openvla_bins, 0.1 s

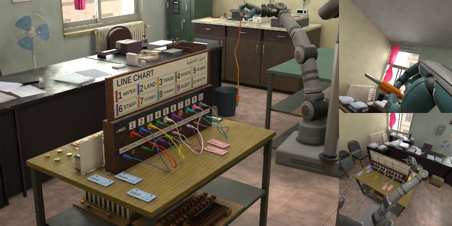R 354 -487 2313, -75 64 -18, -65 -76 4, 2, tips 15 28 90, 15 49 91, 6 38 53. Base. Camera 942, -1 -95 -32

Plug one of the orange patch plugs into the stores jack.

128 128 128 128 128 128 0 128 128 128 128 128 128 128 128 128 131 142 124
